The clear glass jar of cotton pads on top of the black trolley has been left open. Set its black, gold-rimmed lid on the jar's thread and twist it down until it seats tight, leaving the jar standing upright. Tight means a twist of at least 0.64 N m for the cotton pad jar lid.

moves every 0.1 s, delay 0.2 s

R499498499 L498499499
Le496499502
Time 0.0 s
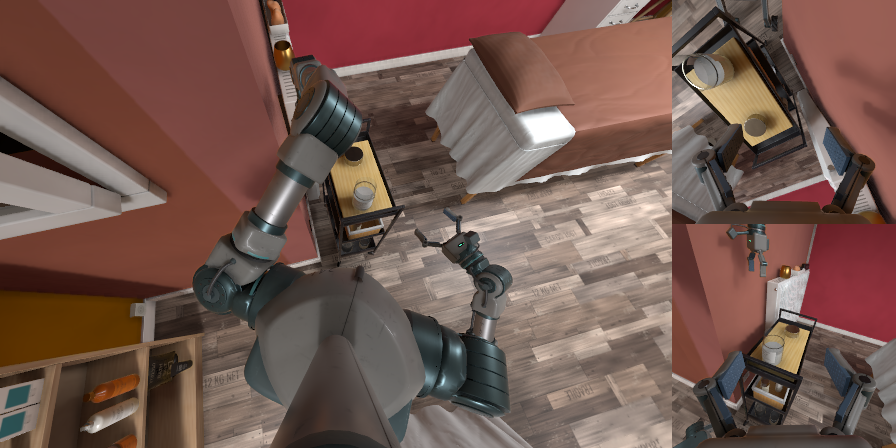C569 R572654311448520583582482555096e596685198 L482655393499600499406500534096e498570320

R498499499 Le490494503
Le487491504
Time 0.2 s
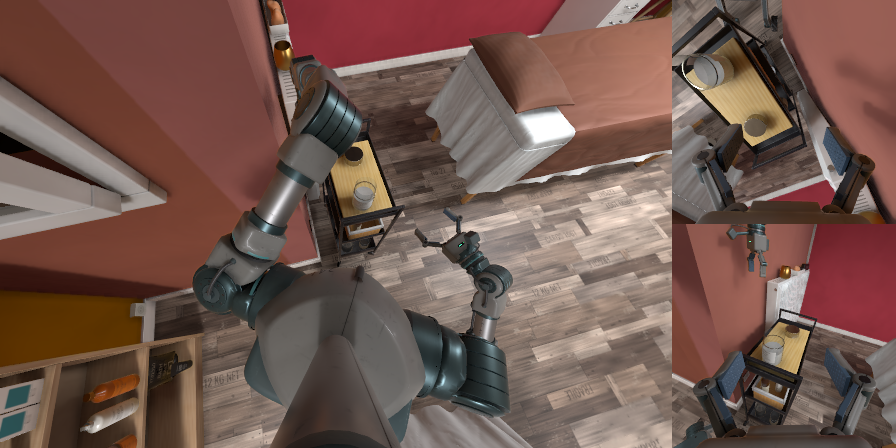C569 R572654311448520583582482555096e596685198 L482655393499600499406500534096e497569320

hold
hold
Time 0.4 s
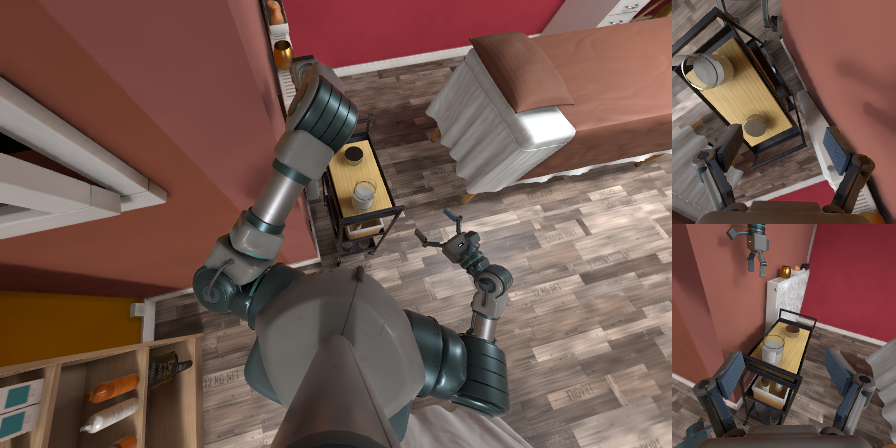C569 R571654311448520583582482555096e596685198 L482655393499600499406500534096e496568320

hold
hold
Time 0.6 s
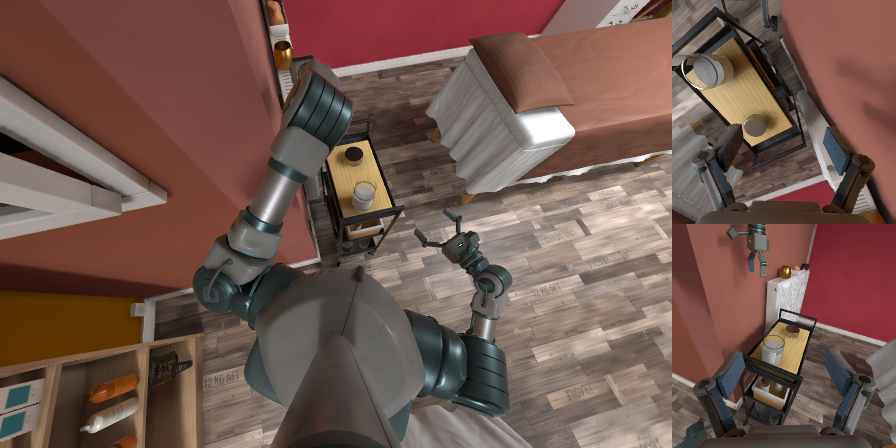C569 R572654311448520583582482555096e596685198 L482655393499600499406500533096e494567321

B501497500
B504489501
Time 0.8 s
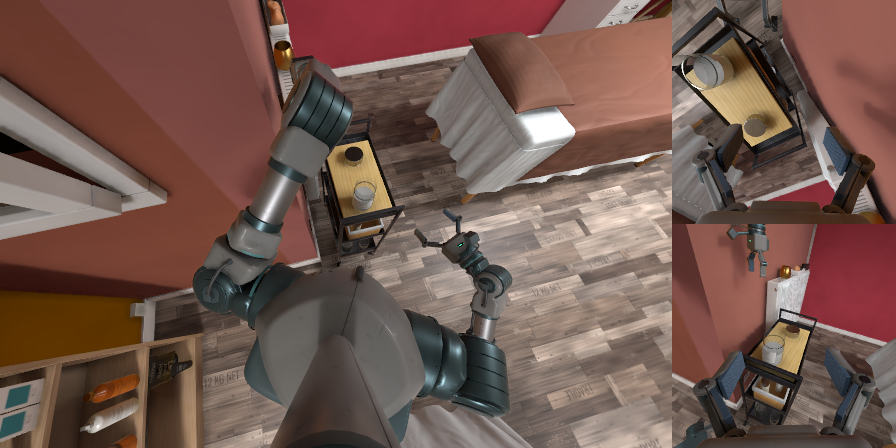C569 R572654311448520583582482555096e596685198 L482655393499600499406500533096e494567321

L500498499 B509478502
B514467502
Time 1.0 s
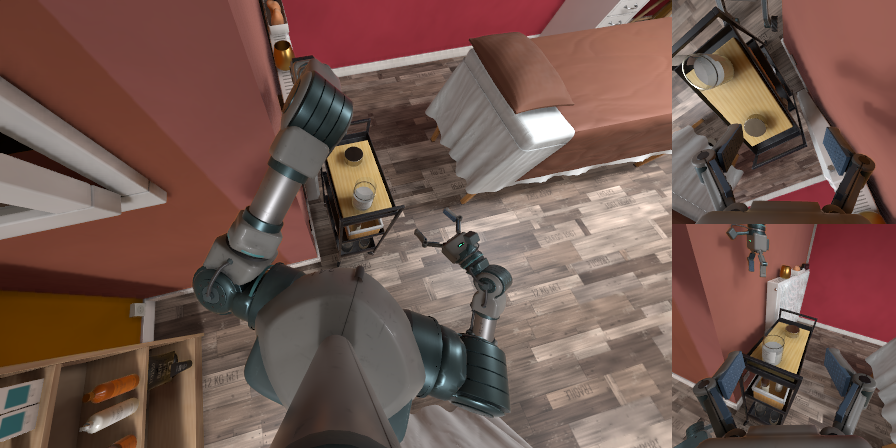C569 R572654311448520583582482555096e597685198 L483655393500600499406500534096e495567321

B517457503
B520449503
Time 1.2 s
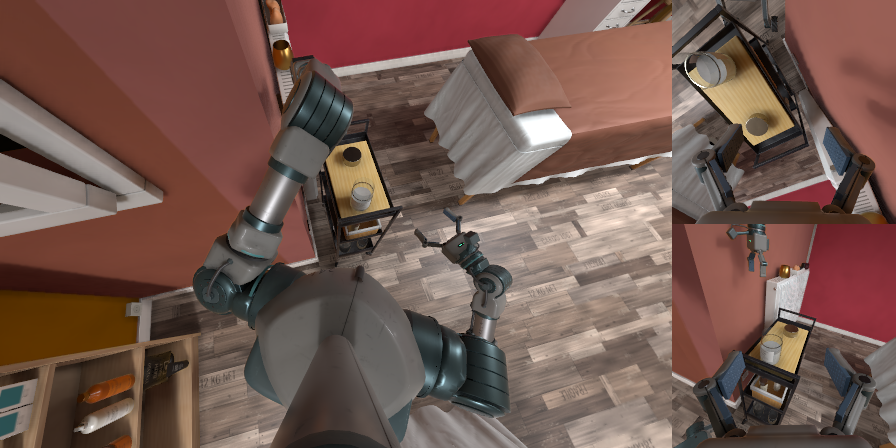C569 R574654311449520583582482555096e599685197 L484656393500600499406501533096e497567320

B523444504
R504499497 B525441504
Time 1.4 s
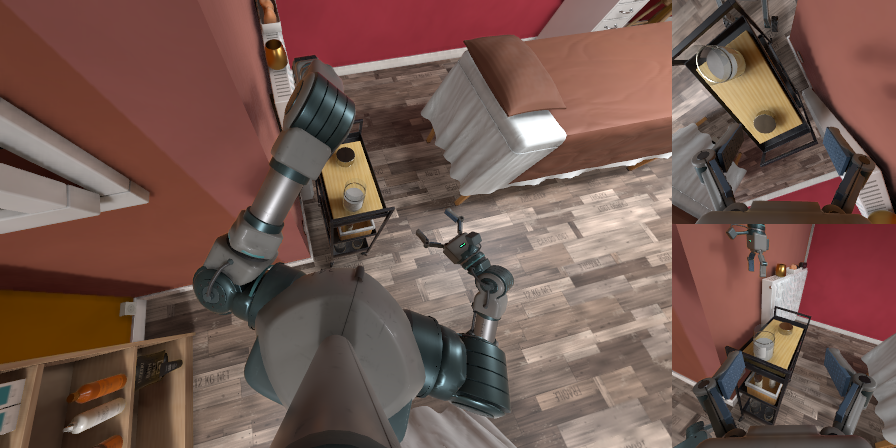C569 R575654310449520583582482555096e598685195 L486656392500600499406500534096e497567319

B525440504
B525441504
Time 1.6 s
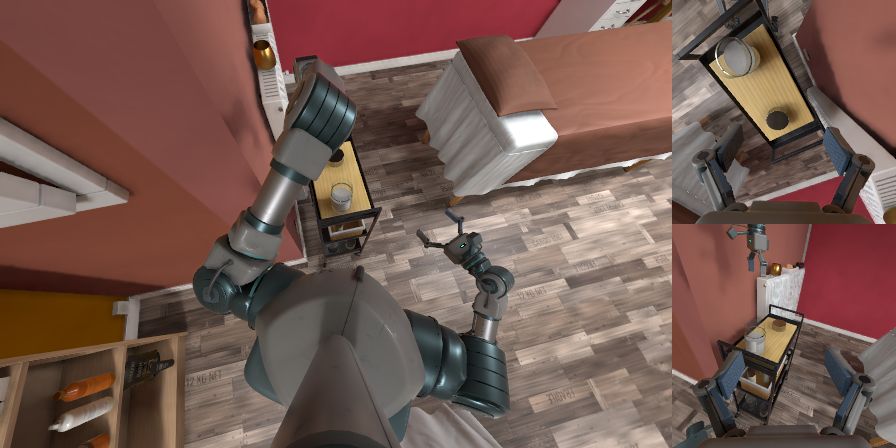C569 R574654310449520583582482555096e595685196 L485655392499600499406500534096e495567319

B524443504
B522448503
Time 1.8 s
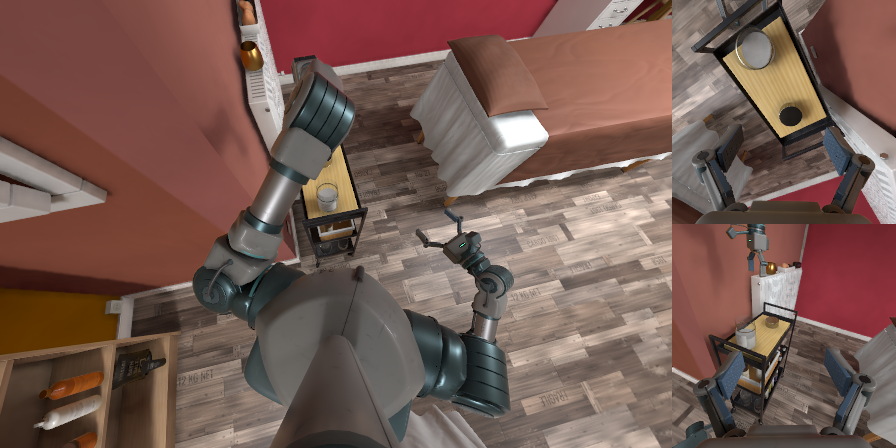C569 R572654311448520583582482555096e596685198 L483655393499600499406499534096e494567321

L496499499 B519453503
B516460503
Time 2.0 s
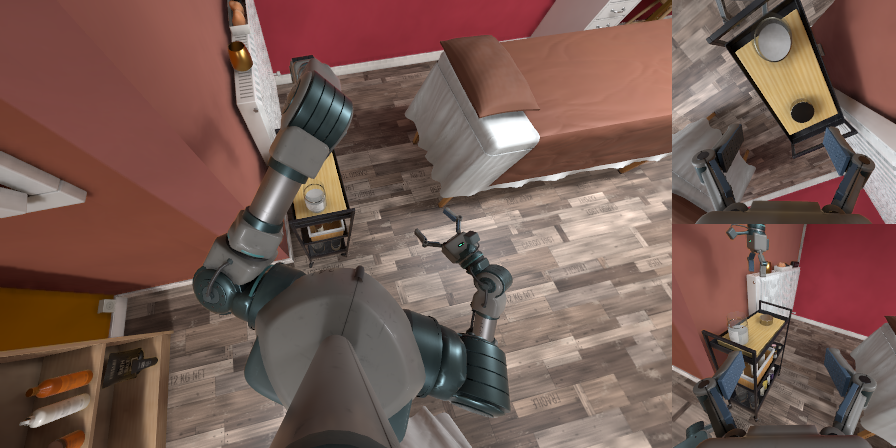C569 R571655311448520583582483555096e592685198 L482655393499600499406499533096e490567321

B512470502
B508481501
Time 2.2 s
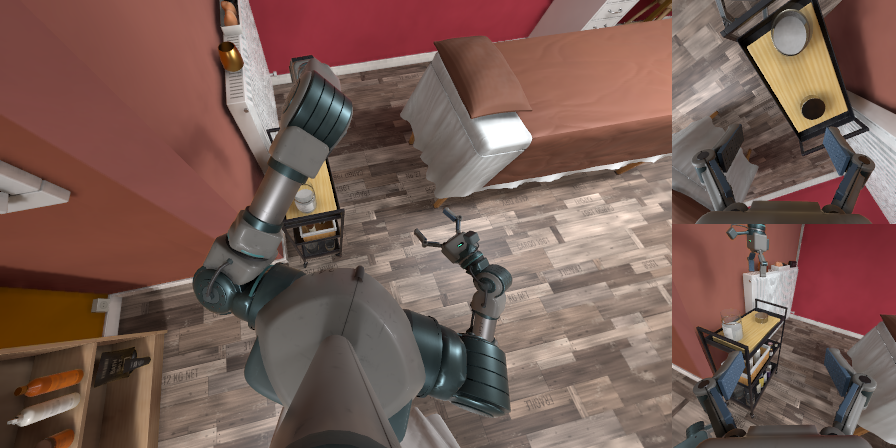C569 R570655311448520583582483555096e592685198 L481655393499600499406499533096e490567321

B503492501
B502497502
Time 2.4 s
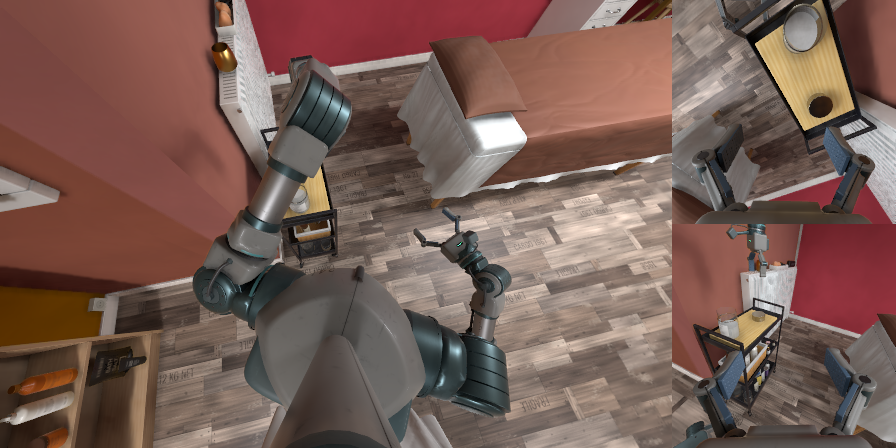C569 R569655312448520583582483555096e591686199 L480655393499600499406499534096e489567322

B503496506
B505492512
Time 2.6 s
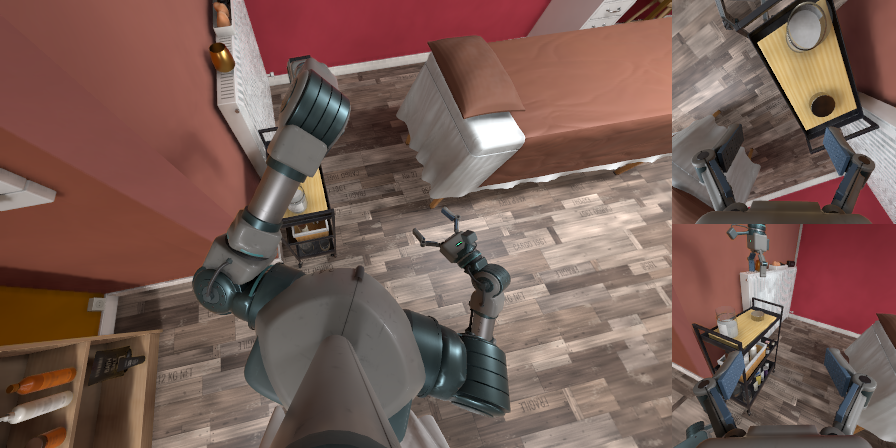C569 R568655312448520583582483555096e592686200 L479655394499600499406499534096e489567322

B506487518
B509483523
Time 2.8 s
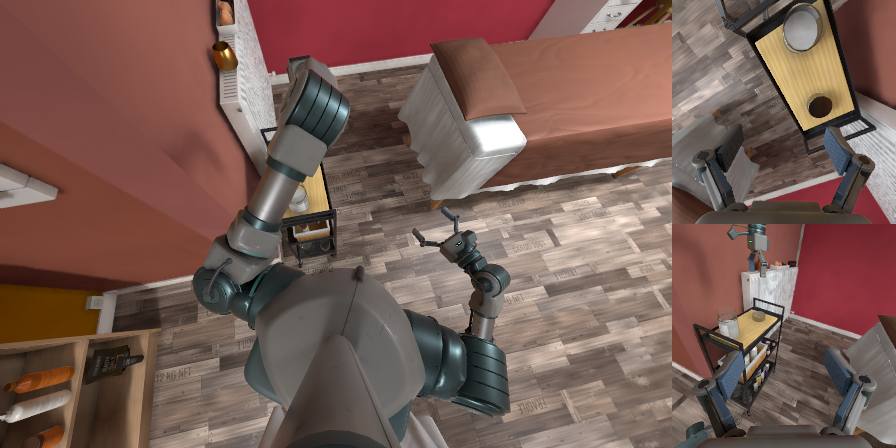C569 R571654311448520583582482555096e597686199 L482656393500600499406500533096e495567322

B512480527
B514477533
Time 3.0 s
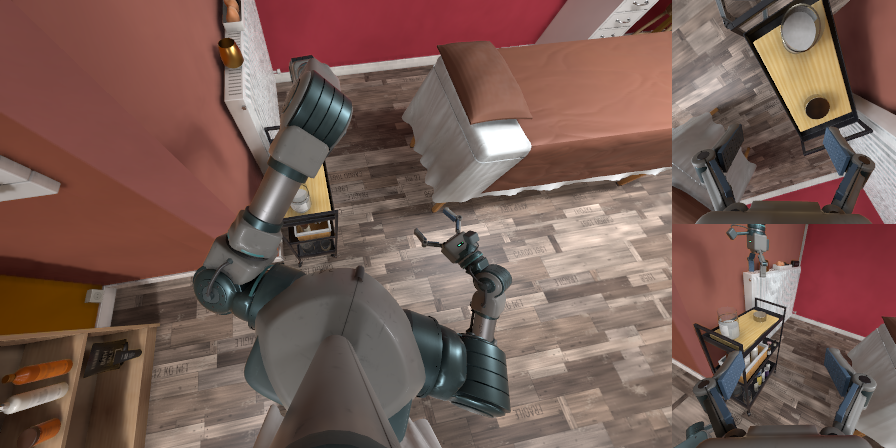C569 R573654311449520583582482555096e598685196 L483656393500600499406500533096e496567320

B516474538
B518472543
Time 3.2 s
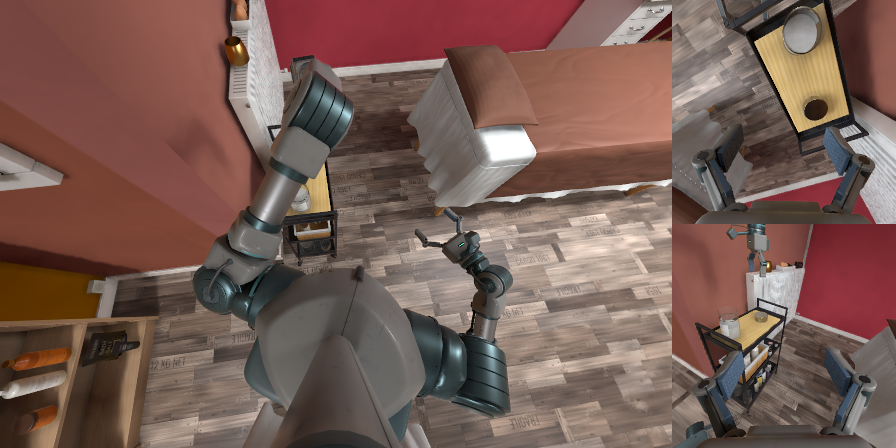C569 R573654311449520583582482555096e596685196 L483655393500600499406500534096e496567321

B520470547
B522467551
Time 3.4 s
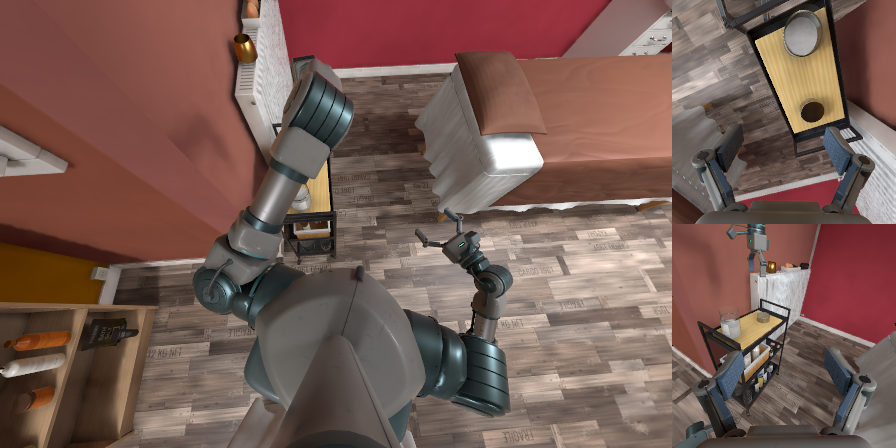C569 R572654311448520583582482555096e595685196 L483655393500600499406500534096e495567320

B525463555
B527460560
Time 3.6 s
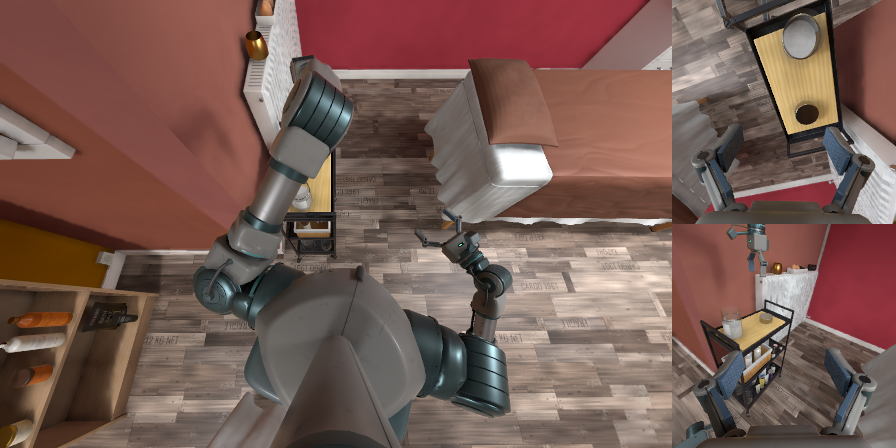C569 R572654311448520583582482555096e594685196 L483655393500600499406500534096e494567321

B528458564
B529456567
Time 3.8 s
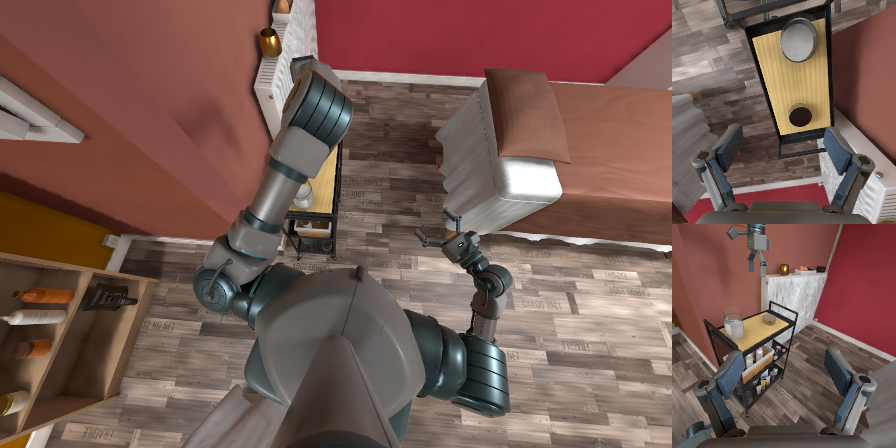C569 R572654311448520583582482555096e594685195 L483655393500600499406500534096e495567321

B531454569
B533451573
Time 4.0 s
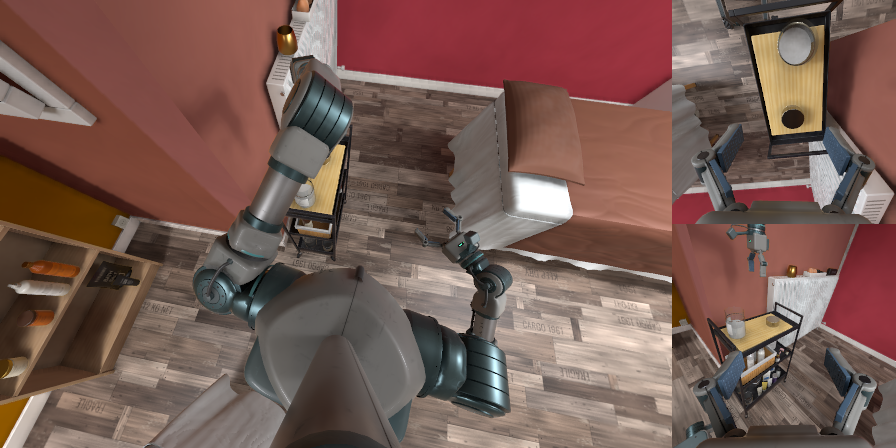C569 R572654311448520583582482555096e597685198 L483655393500600499406500534096e495567321

B534450576
B535449579
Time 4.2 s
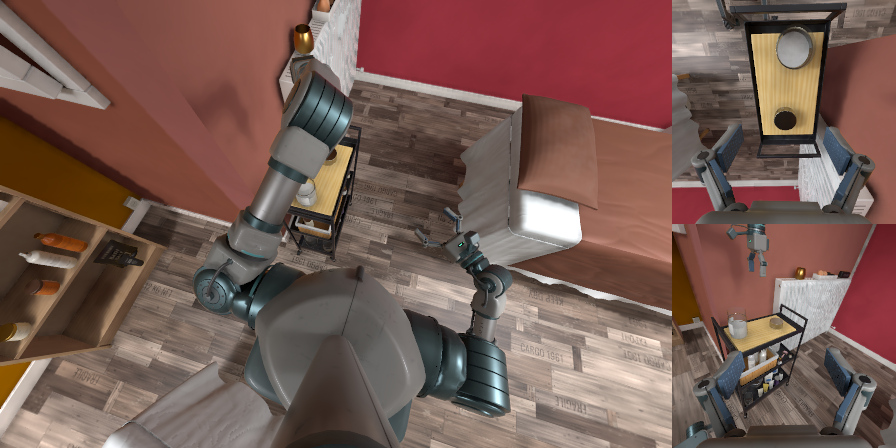C569 R572654311448520583582482555096e593685195 L483655393500600499406500534096e494567321

B536448580
B538446583
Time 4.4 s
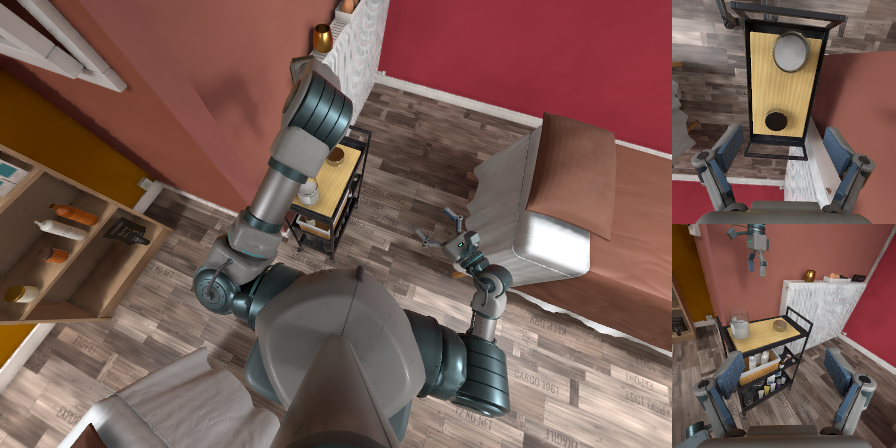C569 R572654311448520583582482555096e596685198 L482655393500600499406500534096e494567321

B538445584
B539444586
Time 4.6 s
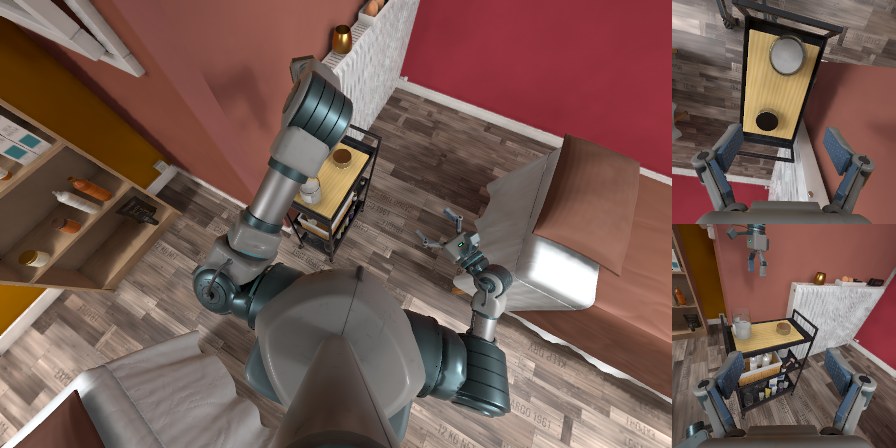C569 R572654311448520583582482555096e592685195 L482655393500600499406500534096e494567321

B539444586
B539444586
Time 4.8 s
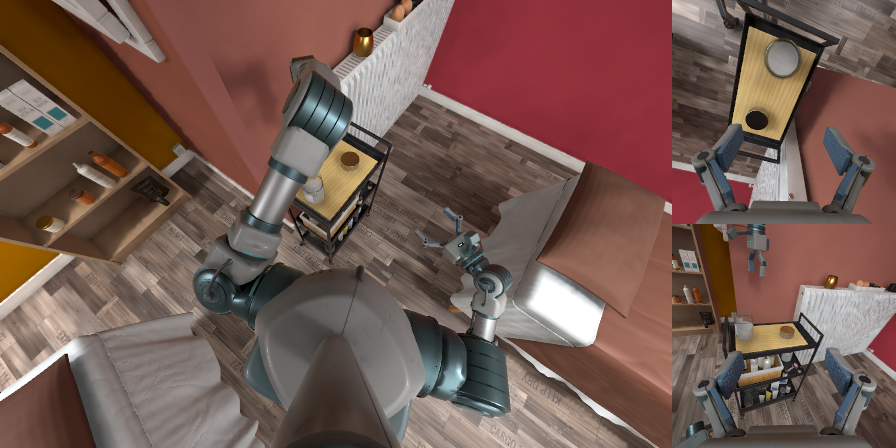C569 R572654311448520583582482555096e596685198 L482655393500600499406500534096e494567321

B540443587
B539444586
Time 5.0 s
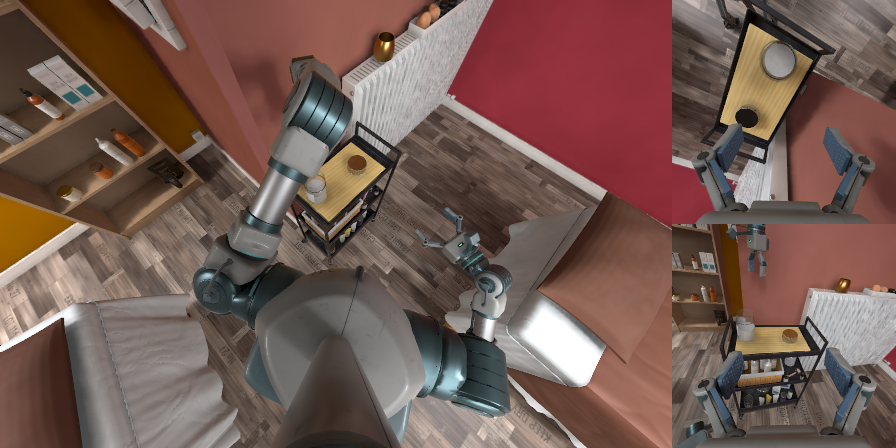C569 R572654311448520583582482555096e591685195 L482655393499600499406500534096e493567321

B539444586
B539445585
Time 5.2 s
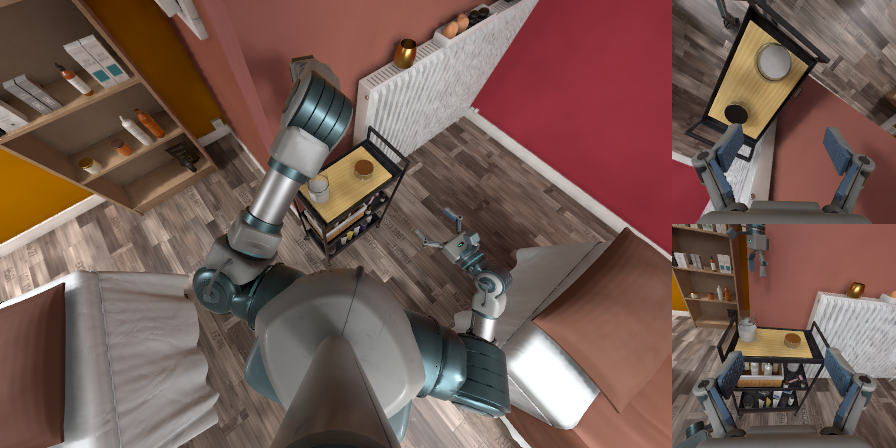C569 R571654311448520583582482555096e591685195 L482655393500600499406500534096e493567321

B538445584
B538445584
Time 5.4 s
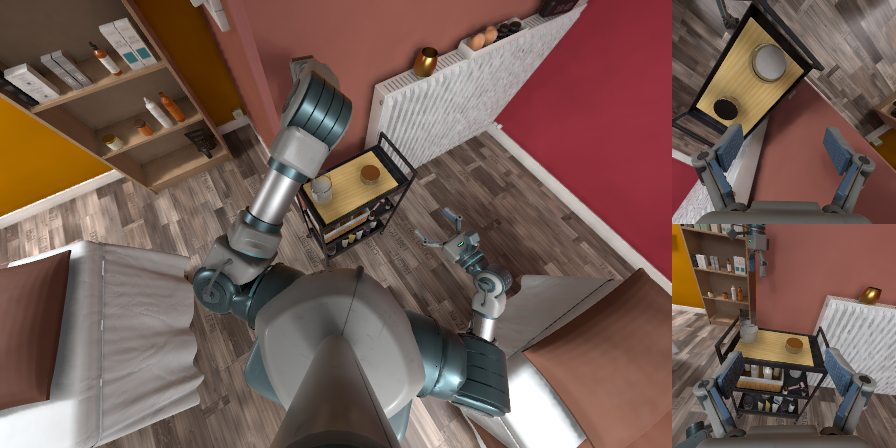C569 R571654311448520583582483555096e591685195 L482655393499600499406500534096e492567321

B537446582
B537447580
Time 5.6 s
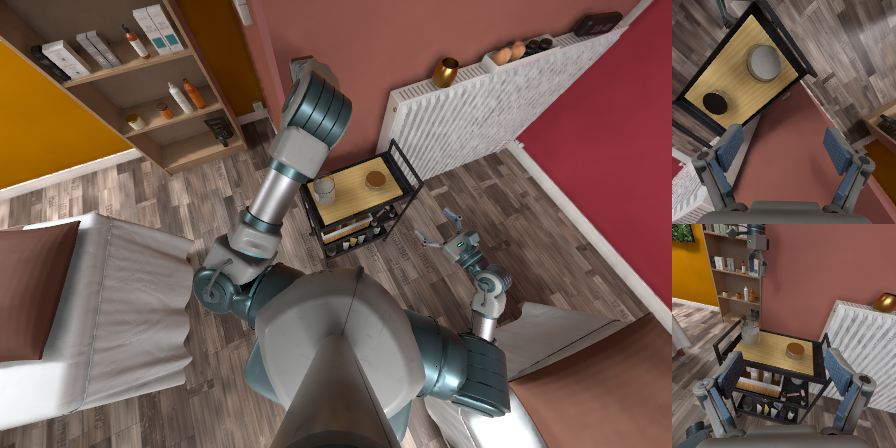C569 R571654311448520583582482555096e591685195 L482655393500600499406500533096e493567321

B534450577
B533452574
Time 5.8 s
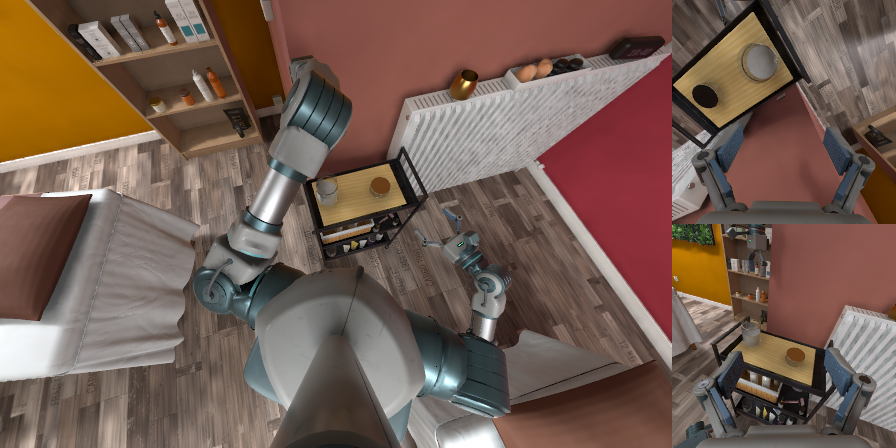C569 R571654311448520583582482555096e591685195 L482655393500600499406500534096e493567321

B532453572
B531454569
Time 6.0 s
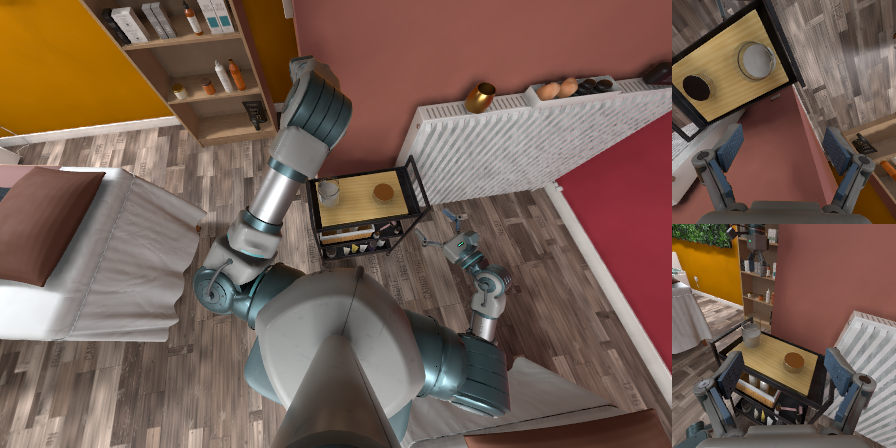C569 R571655311448520583582483555096e595685199 L481655393499600499406500534096e492567322

B529457566
B528459563
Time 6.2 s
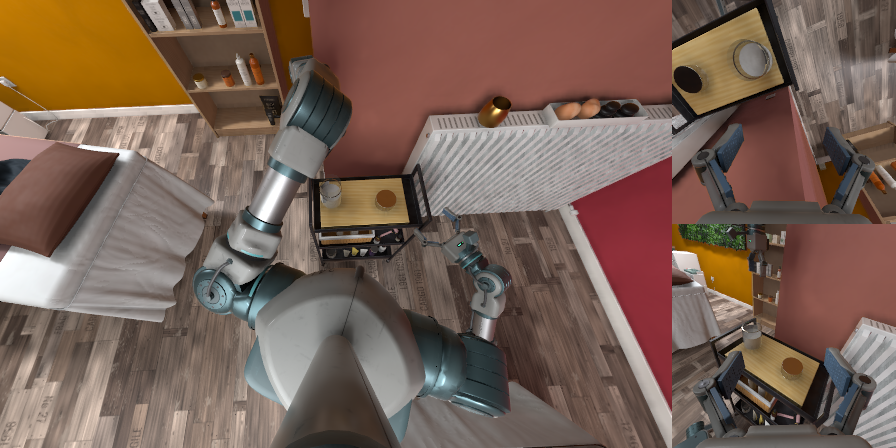C569 R571654311448520583582482555096e591686196 L481655393499600499406500533096e492567321

B526461559
B523463554
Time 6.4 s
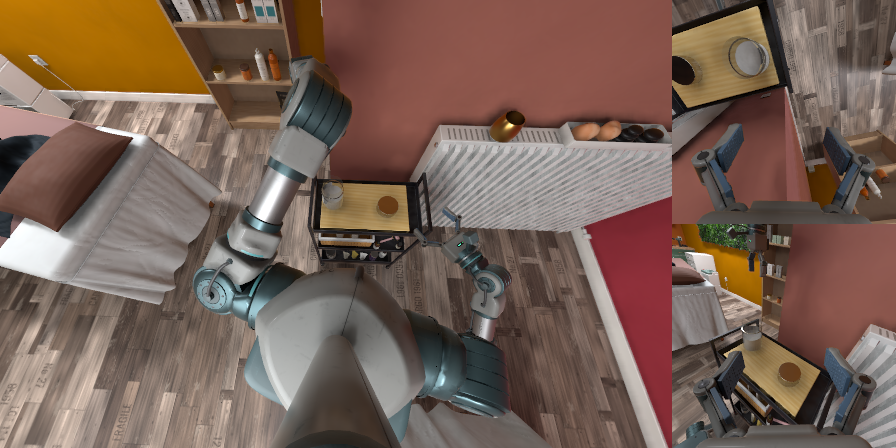C569 R571654311448520583582482555096e592686196 L481655393499600499406500534096e492567321

B521466550
B520470546
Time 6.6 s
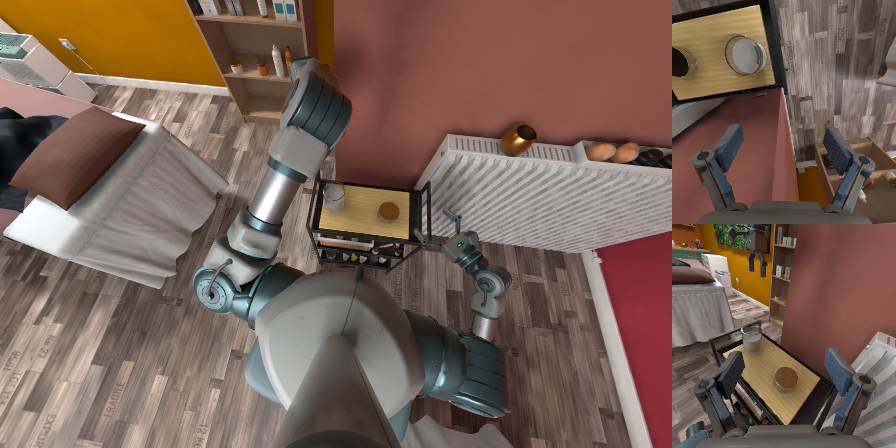C569 R571654311448520583582483555096e592686196 L481655393499600499406500534096e492567321

B518473541
B515476536
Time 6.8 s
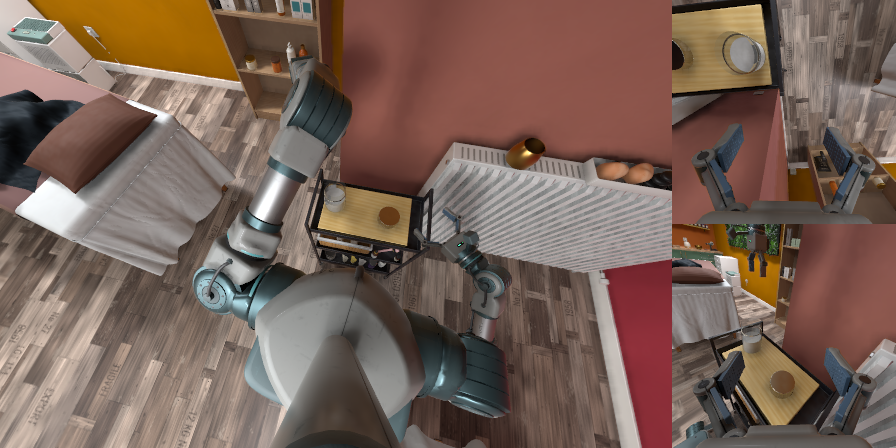C569 R571654311448520583582482555096e593685196 L481655393499600499406500534096e492567321

B513479531
B511482526
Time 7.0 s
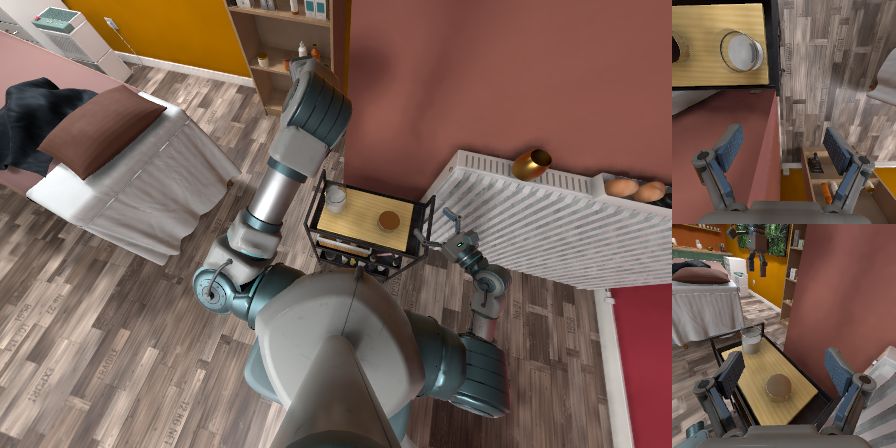C569 R571655311448520583582483555096e593685197 L481655393499600499406500534096e492567321

B509485522
B507489516
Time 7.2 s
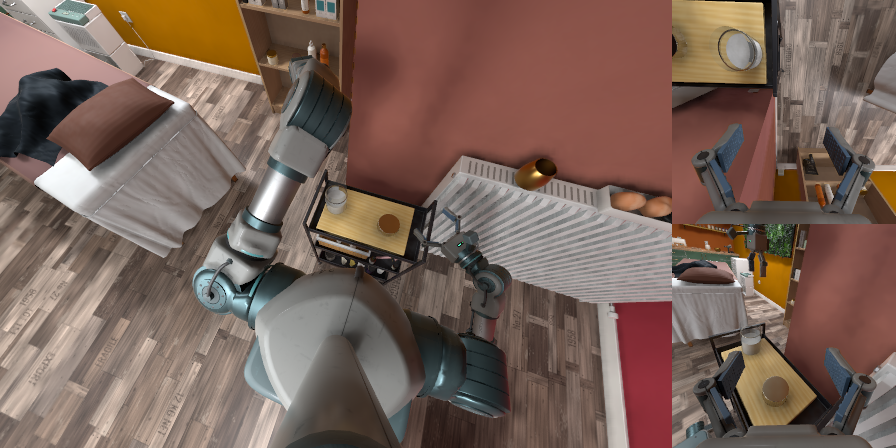C569 R571654311448520583582482555096e594686197 L481655393499600499406500534096e492567321

B505493511
hold
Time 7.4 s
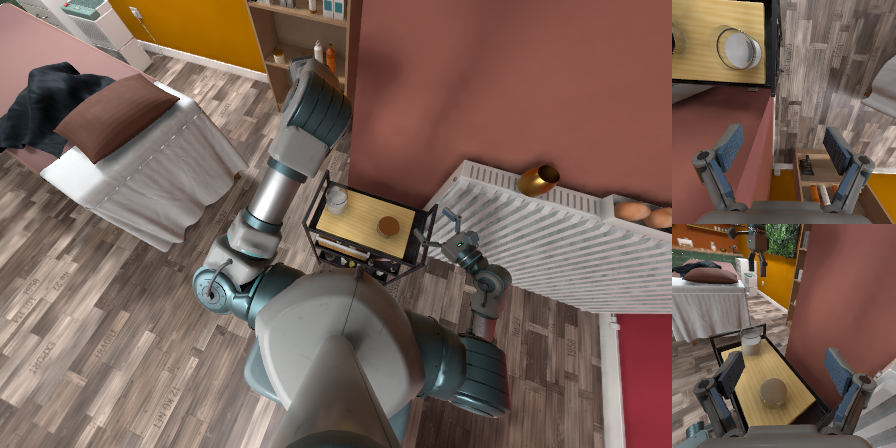C569 R571654311448520583582482555096e594686197 L481655393499600499406500534096e493567321

hold
hold
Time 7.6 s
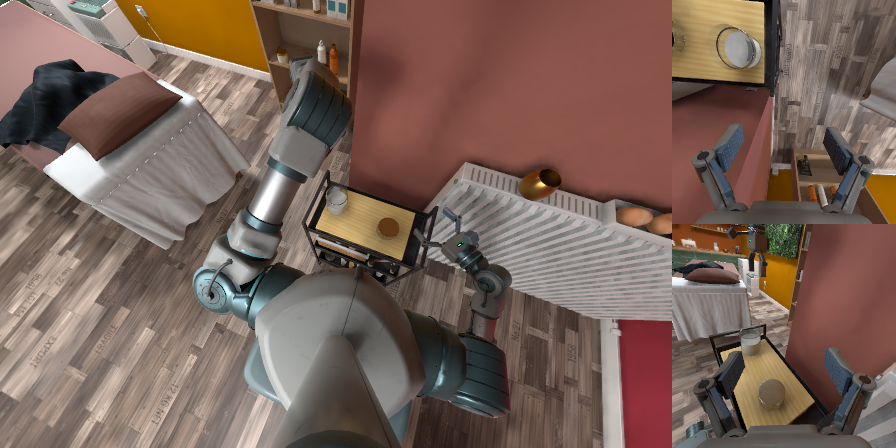C569 R571655311448520583582483555096e594686198 L481655393499600499406500534096e492567321

hold
hold
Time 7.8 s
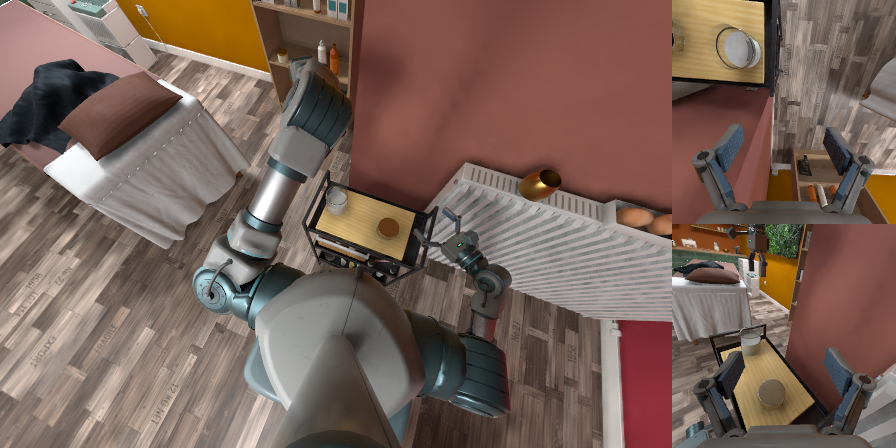C569 R571654311448520583582482555096e595686198 L481655393499600499406500534096e493567321

hold
hold
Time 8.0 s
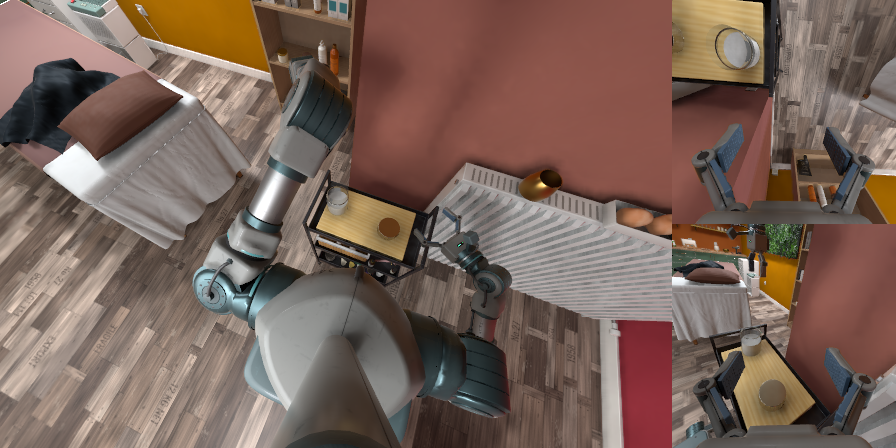C569 R571654311448520583582482555096e596685198 L482655393500600499406500533096e494567321

hold
hold
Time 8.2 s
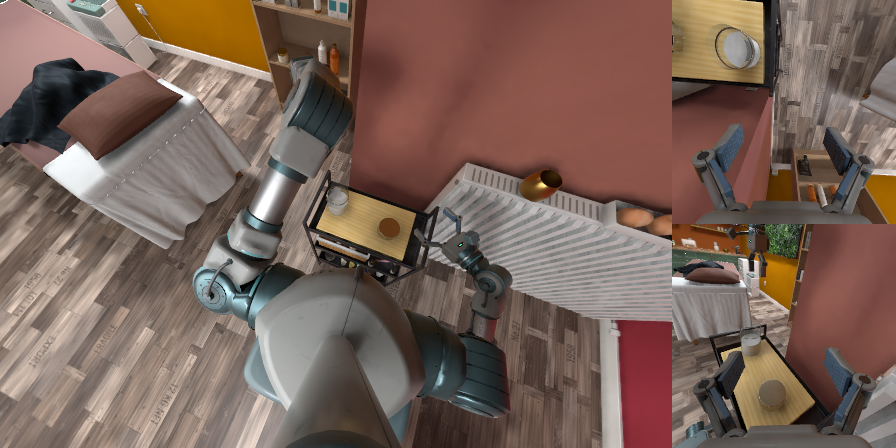C569 R572654311448520583582482555096e596685198 L482655393499600499406500534096e494567321

hold
L498499500
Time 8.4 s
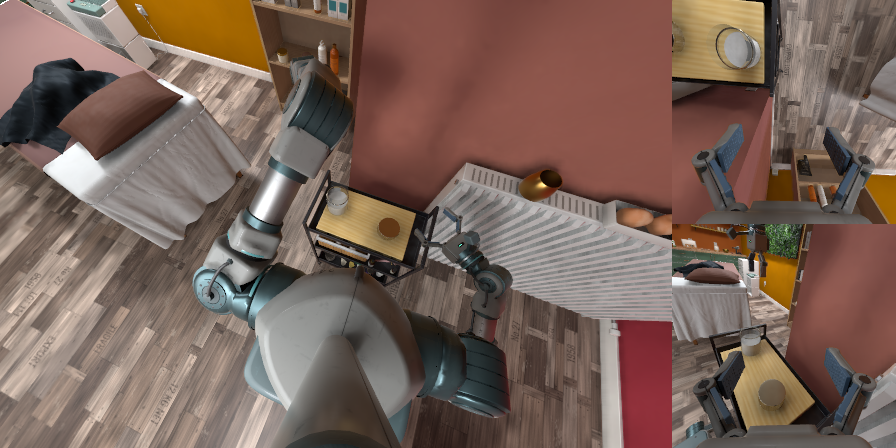C569 R572654311448520583582482555096e596685198 L482655393499600499406500534096e494567321

R498500501499498499500 L494501503501502502500e504508503
R497502502498495498500 L488503508502505504500e507514505
R495505504496492497500 L481507515504508507500
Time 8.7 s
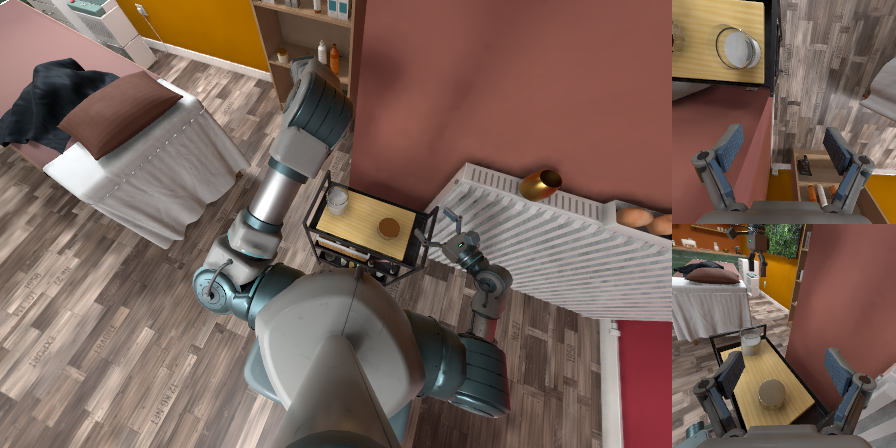C569 R572654311448520583582482555096e597685198 L482655393499600499406499534096e495568321

R494507506495490496500 L475510520505511510500
R493509507494488495500 L470513524507512511500
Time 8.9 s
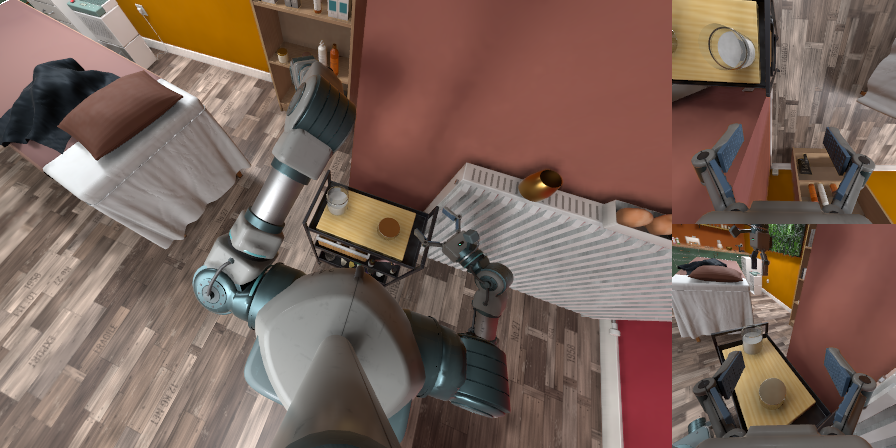C569 R571656312445523580579482559096e600684201 L479656396495600501408495538096e496571323

R492509507494487495500 L467516526508512512500
R492509506494488494500 L466517526508512513500
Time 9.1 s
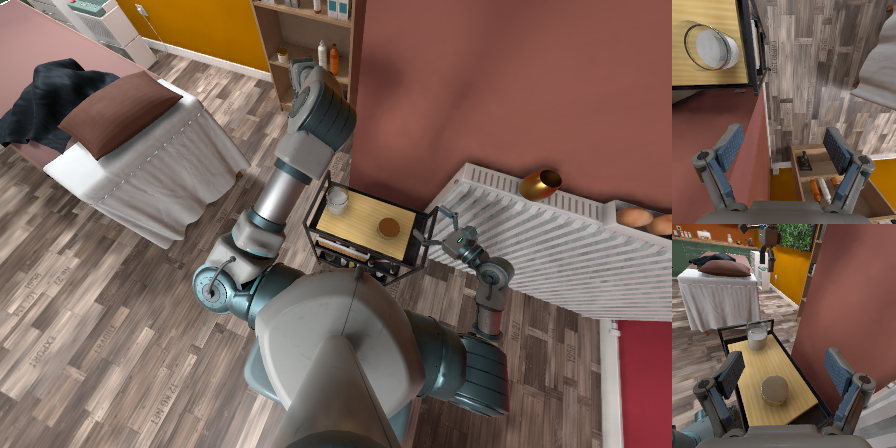C569 R570657313441526576575482564096e603683203 L475658399490599505411489544096e496573324

R493509506494488493500 L466519526508511513500e495522514
R494509505494487493500 L466520527509511513500e494523514
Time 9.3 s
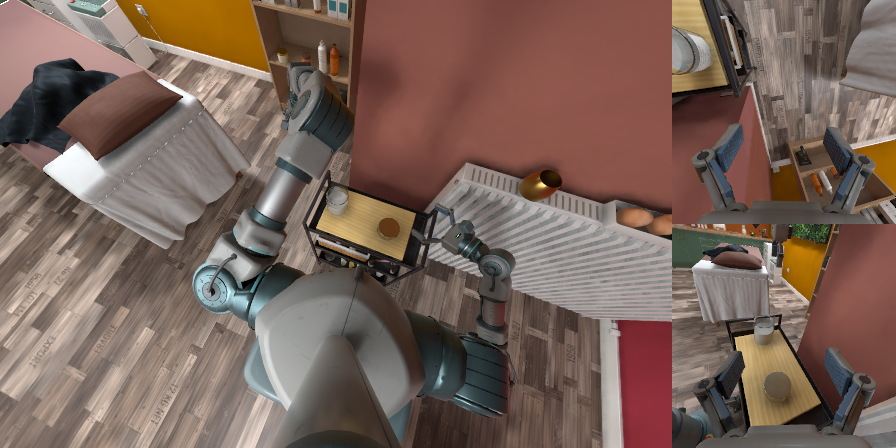C569 R569659315435532569567483572096e607681208 L469662405482598511417479551096e495576326

R494510505495487494500 L466521526510510514500e496526513
R494510506495487493500 L467521525510510514500e497529512
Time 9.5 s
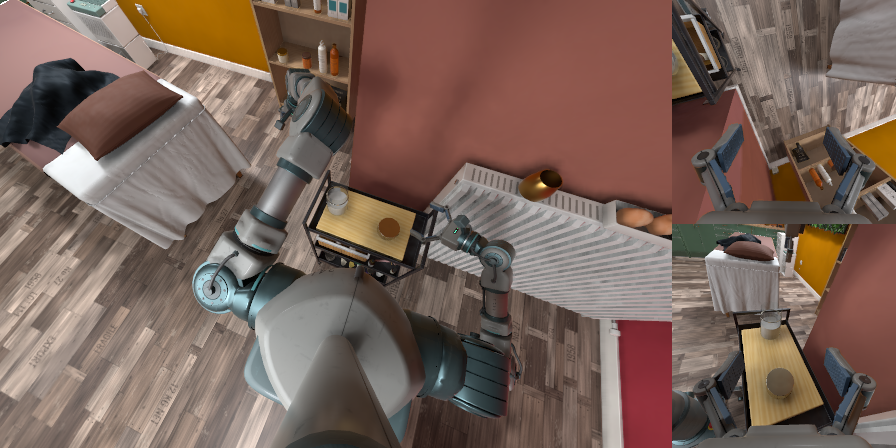C569 R568662316431538561560483578096e612679213 L462666411474595518424468556096e494581329

R494510505495487493500 L468522525510510514500
R495510505496488493500 L469523525510509514500
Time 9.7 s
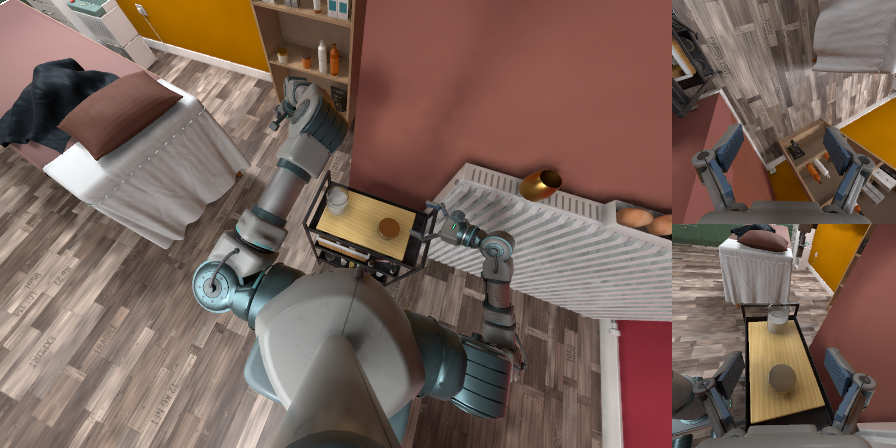C569 R567664317427544553551484584096e615678218 L455671416467590527432457559096e493586332

R494510505497488492500 L470523523510509514500
R494510505497488492500 L472522521510509514500
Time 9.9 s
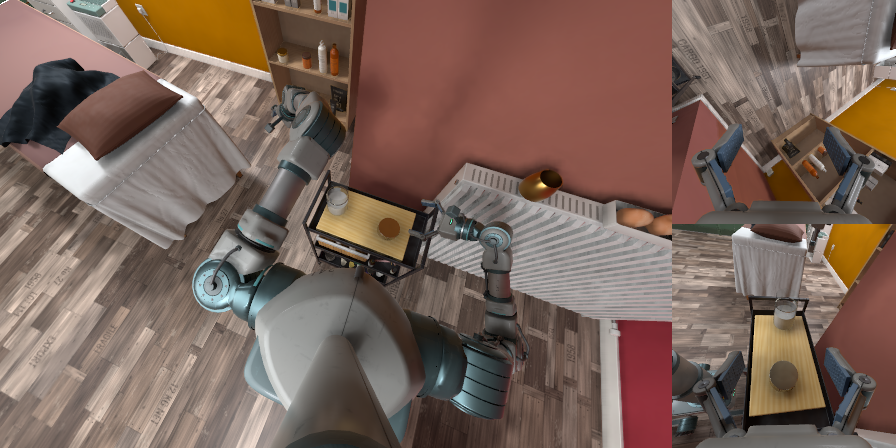C569 R566667319425549543541485590096e617676224 L448676422460585535441447561096e492592335

R495510505497487492500 L473522519510509515500
R495511505497487492500 L476521516510510515500
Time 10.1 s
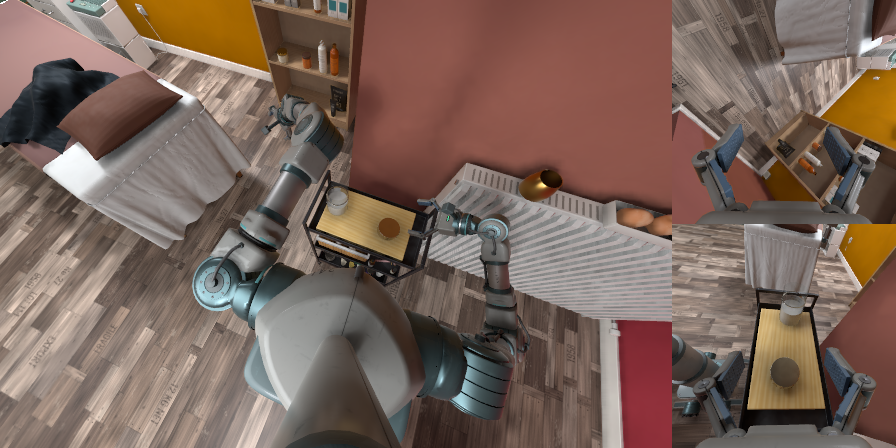C569 R564670320424556533530485594096e618674232 L441682428453576545454435561096e491605337

R496511505498488492500 L479519514510510515500
R496511504498488492500 L482517510509510514500
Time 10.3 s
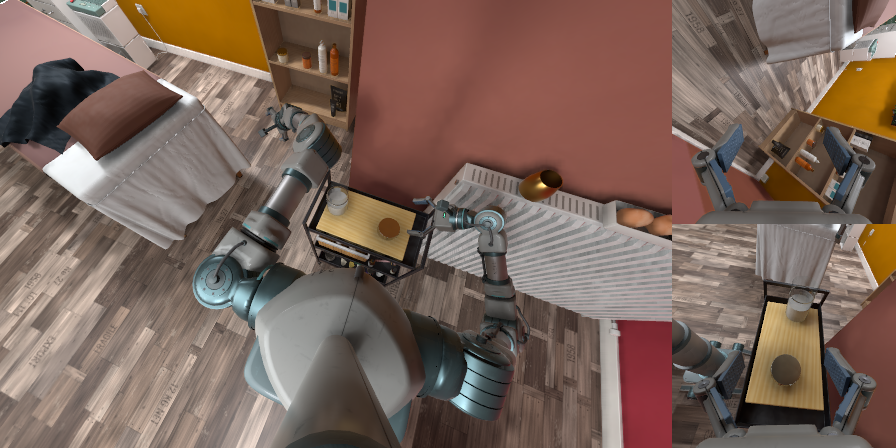C569 R564672321424559526522485596096e619673235 L437686432449569551463429559096e491610338

R495511503498488491500 L486516507509510514500
R496511504499487491500 L488513503509510515500
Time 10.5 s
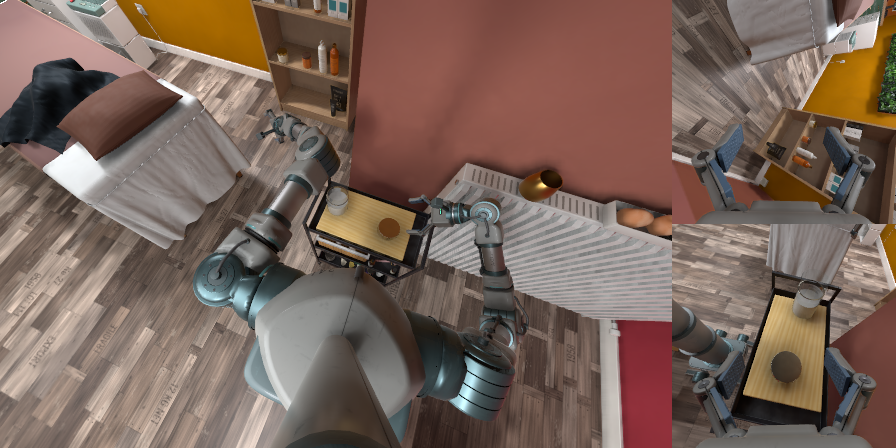C569 R563675322425564518512486598096e619672240 L432691435446560560475421557096e491620337

R496511504500487492500 L492511499508510515500
R497511504500488492500 L495509495508511515500
